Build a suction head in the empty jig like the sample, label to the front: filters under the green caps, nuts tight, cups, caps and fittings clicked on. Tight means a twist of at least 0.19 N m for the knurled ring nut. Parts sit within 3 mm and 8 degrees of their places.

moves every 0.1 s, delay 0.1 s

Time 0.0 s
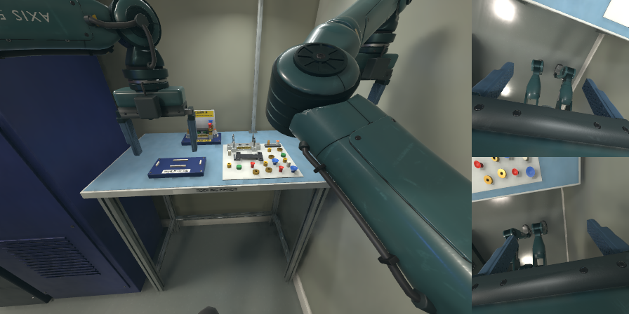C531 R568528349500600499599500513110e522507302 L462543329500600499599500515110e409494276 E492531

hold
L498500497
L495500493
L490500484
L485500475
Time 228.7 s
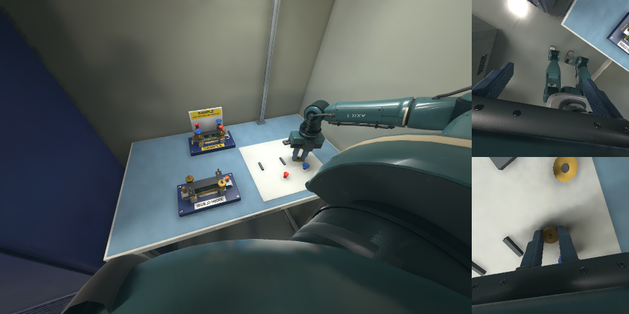C545 R565619363501600497600499499024e610535311 L418538257500600499582500557110e385498191 E466546

R499485500
R495475498
R490468494500499500500
R481470490500496500500
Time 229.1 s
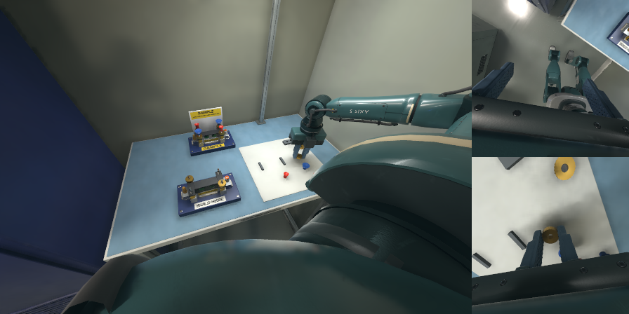C545 R564613363501600498600499499024e611533310 L418538257500600499582500557110e385498191 E466546

R471478486500492500500
R461486482500488500500
R455491479500484500500
R452493477499479500500
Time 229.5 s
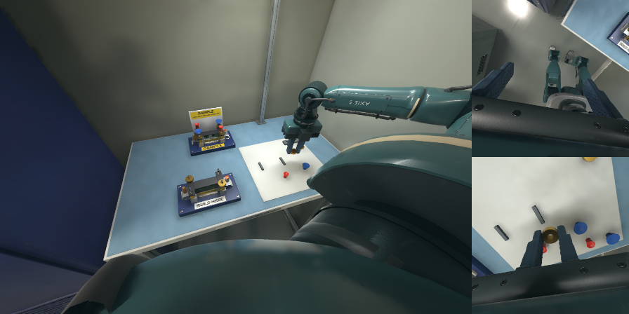C545 R552602357501600498599499510024e610534312 L418538257500600499582500557110e385498192 E466546

R452494477499476500500
R453494477500475500500e476517527
R453494477500475500500e471515528
R453494477500474500500e465516529
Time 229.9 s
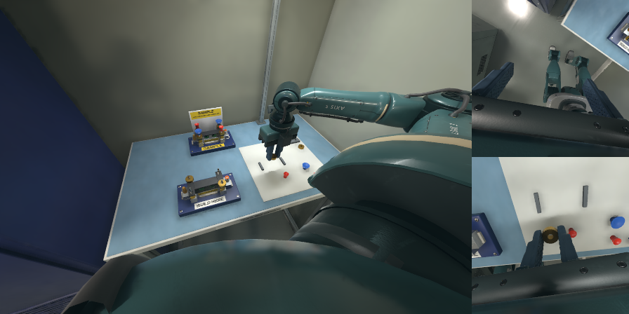C545 R531599347502600499590499544024e601542322 L418538257500600499582500557110e385498191 E466546

R453495477499474500500e463516528
R453494477499475501500
R453494477500475500500
R453494477500474500500
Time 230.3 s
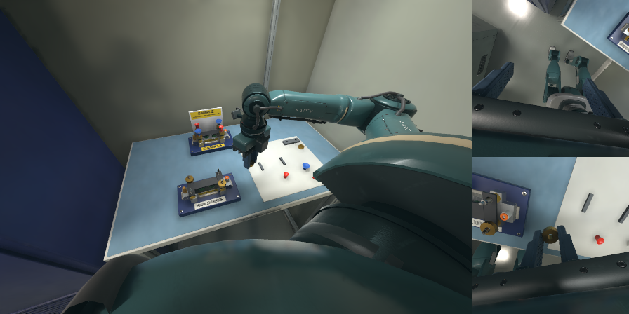C545 R510596337502600499566499575024e584549335 L418538257500600499582500557110e385498191 E466546

R453495477500475501500
R452496477500475501500
R453496477500475500500e445495512
R455496478500476500500e450489509
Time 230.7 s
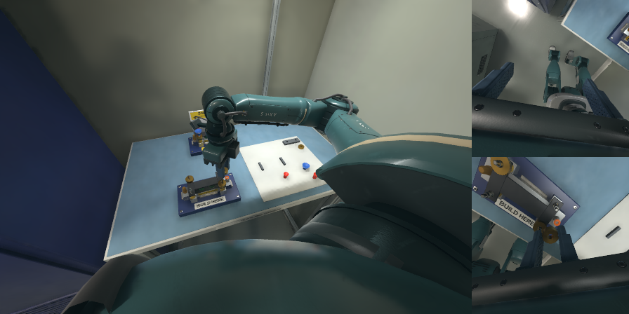C545 R490594327502600500532499595024e561554343 L418538257500600499582500557110e385498191 E466546

R459497481500478501500e455488504
R467500484500482501500e464489501
R475503488500486501500e472492499
R484506492499490501500
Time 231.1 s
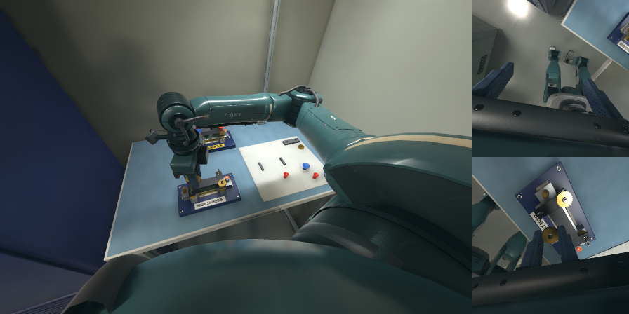C545 R472593318503600501499499600024e540549345 L418538257500600499582500557110e385498192 E466546

R493506496500494500500
R498504499
hold
hold
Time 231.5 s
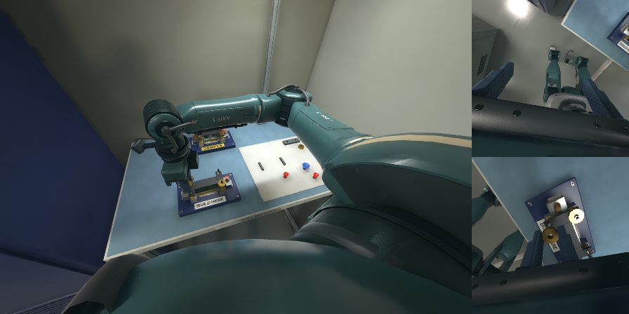C545 R467595316502600501489499599024e535548345 L418538257500600499582500557110e385498191 E466546

hold
R501501500
R501503500
R501505500
R500505500
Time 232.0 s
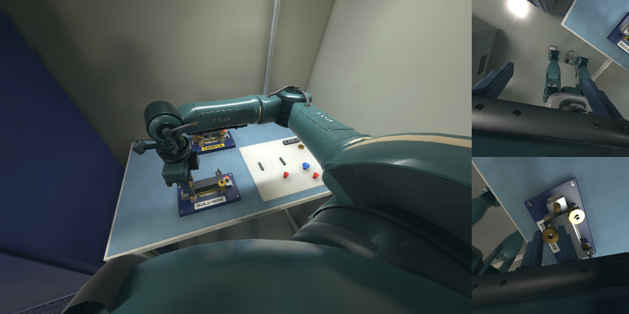C545 R468596316502600501489499599024e536549345 L418538257500600499582500557110e385498191 E466546

R500505500
R500505500
R500505500
R500505500
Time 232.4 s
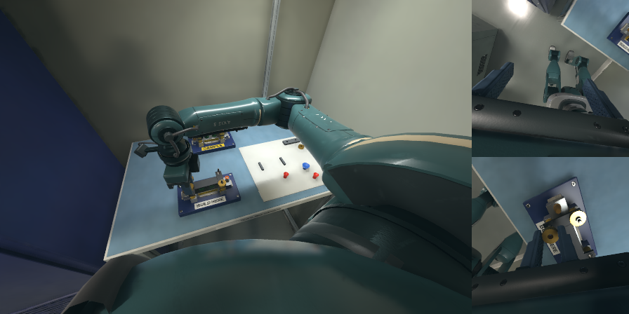C545 R468599316502600501489499599024e536550345 L418538257500600499582500557110e385498191 E466546

R500505500
R500504500
R500505500
R500505500
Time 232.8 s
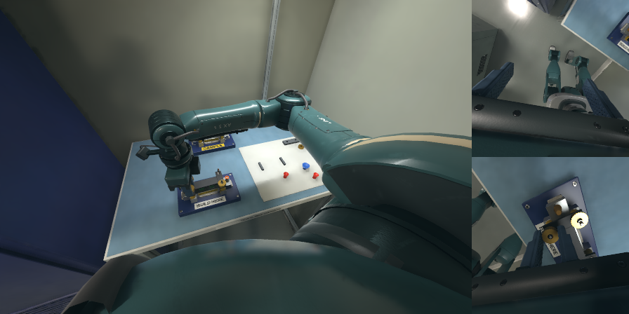C545 R468601316502600501489499599024e536551345 L418538257500600499582500557110e385498191 E466546

R500505500
R500505500
R500504500
hold
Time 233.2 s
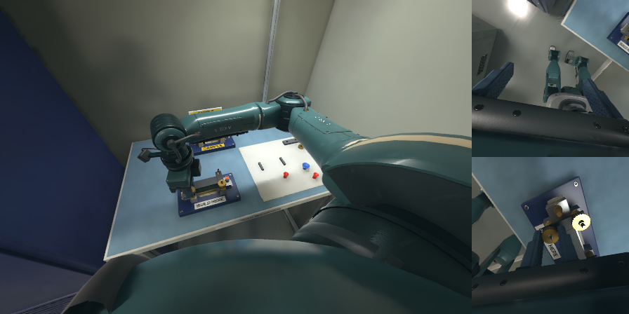C545 R468603316502600501489499599024e536552344 L418538257500600499582500557110e385498192 E466546

hold
R500502500500524500500
R500502500500548500500
R500502500500556500500
R500502500500558500500
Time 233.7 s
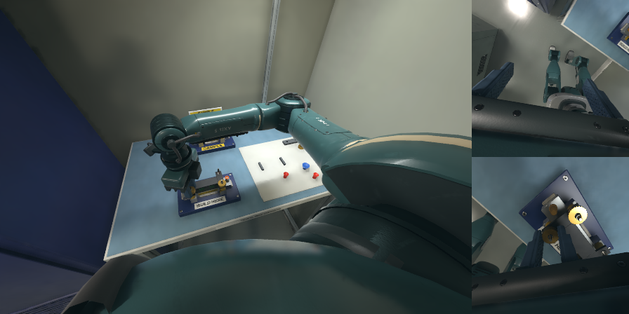C545 R468603316502600501524498597024e536553344 L418538257500600499582500557110e385498192 E466546

R500502500500559500500
R500502500500558500500
R500502500500558500500
R500502500500558500500
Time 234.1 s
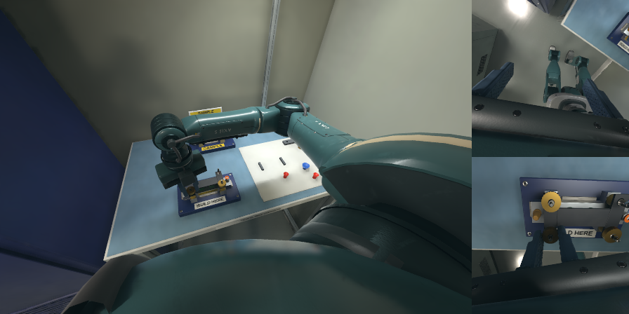C545 R468603316502600501590498544024e536556344 L418538257500600499582500557110e385498192 E466546

R499502500501559500500
R499503500501558500500
R499502500500558501500e501504499
R499502500500558501500e501500500
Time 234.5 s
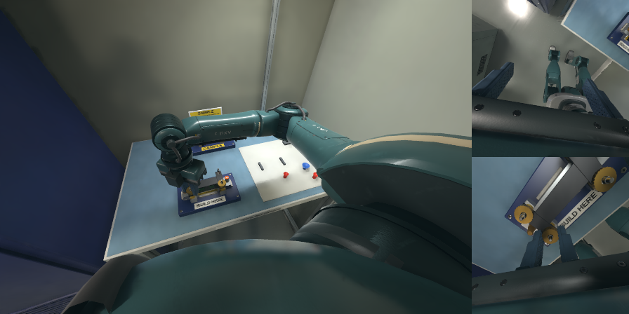C545 R468603316502600501591498459024e536559343 L418538257500600499582500557110e385498192 E466546

R499502500500558500500
R499502500500559500500
R499502500501559500500e500497501
R498502500501558500500
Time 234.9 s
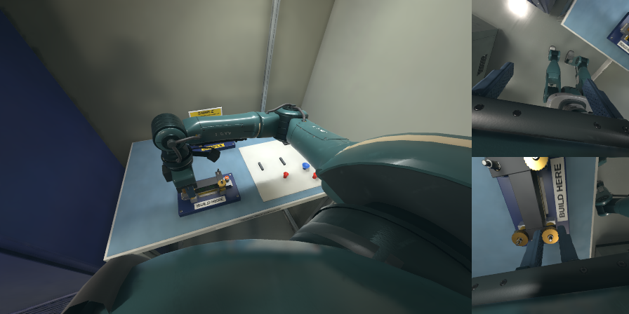C545 R468603316502600500527500404024e536560342 L418538257500600499582500557110e385498192 E466546

R498502500501558500500
R499502501501558501500
R499502501501558501500e501496501
R499502501500559500500
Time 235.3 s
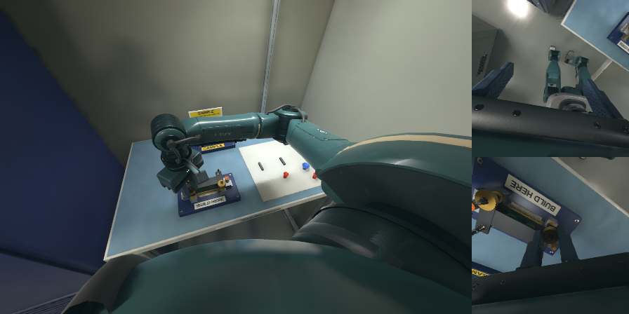C545 R468603316502600501444502417024e536561342 L418538257500600499582500557110e385498192 E466546

R499502501500559500500
R499502501500558500500e500501500
R499502501500558500500e500494502
R499502501501559500500
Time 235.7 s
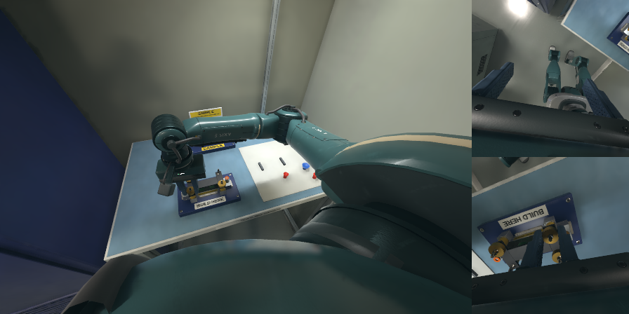C545 R468603316502600500401502490024e536560343 L418538257500600499582500557110e385498192 E466546

R500502501501558500500
R500502501500554500500
R500502501500533500500
R500502501500512500500
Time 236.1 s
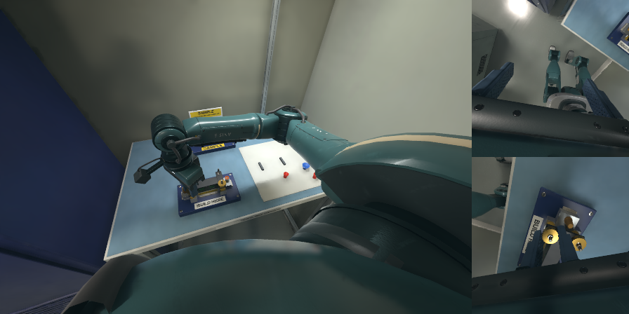C545 R468603316502600501427501569024e536561342 L418538257500600499582500557110e385498192 E466546

hold
hold
R500501501500476500510
R500500501500451500500
